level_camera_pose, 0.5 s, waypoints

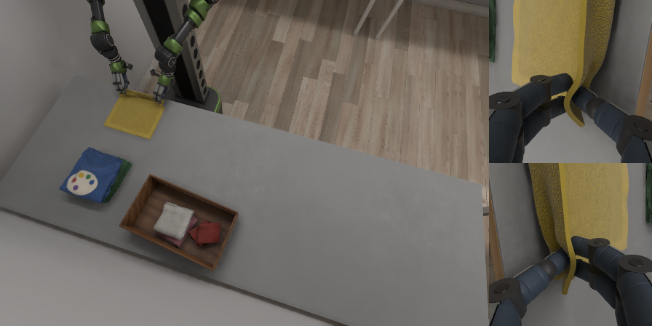R -639 1015 776, 5 64 -76, -19 -74 -64, 0, tips 0 -8 147, 12 6 148, -12 6 147. L -442 1015 717, -45 64 -62, 19 75 64, 0, tips 0 9 146, 12 -7 147, -12 -7 147. Base. Camera 1835, 1 94 34, 100 -1 0
R340754444505564424481426436000t500500500i500500500m500500500 L389754429455564438519575564000t500500500i500500500m500500500 B500500500

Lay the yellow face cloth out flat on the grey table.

R341756449504561421482422440000t500520490i500484493m500486494 L391756434454561435517578561000t500481490i500515493m500514494 B501500500
